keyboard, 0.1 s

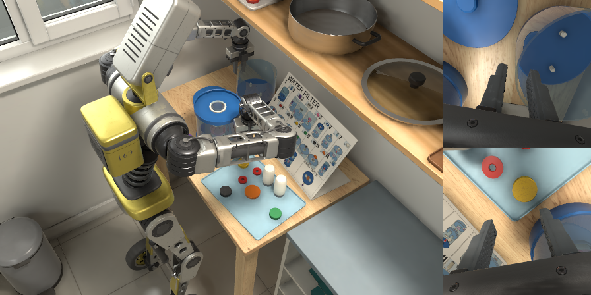R 100 1258 1120, -1 100 0, -98 -1 -18, 53. L 74 1204 1494, 0 100 0, 89 0 46, 25. Base. Camera 2134, 0 75 66, 100 0 0

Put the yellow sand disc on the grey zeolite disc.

R> a3 f17 s2 e1
